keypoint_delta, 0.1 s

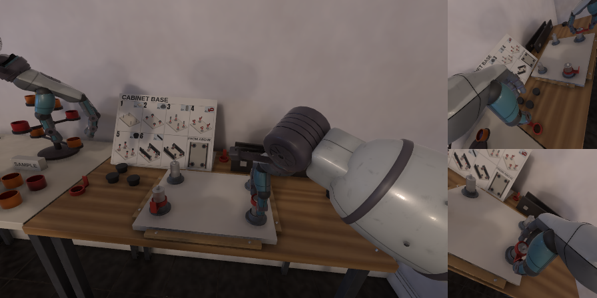R 113 342 422, -1 100 0, 9 0 100, 56, tips 21 18 153, 35 94 155, 9 95 154. L -407 216 520, 0 100 -1, -70 0 -71, 52, tips 21 -22 154, 34 -94 155, 9 -94 154. Camera 436, 2 43 90, 100 -5 0

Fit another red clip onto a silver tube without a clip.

R500522500501500515499500486t502525496i498488498m500489498 L500500500503500504497500497t500500500m500500500
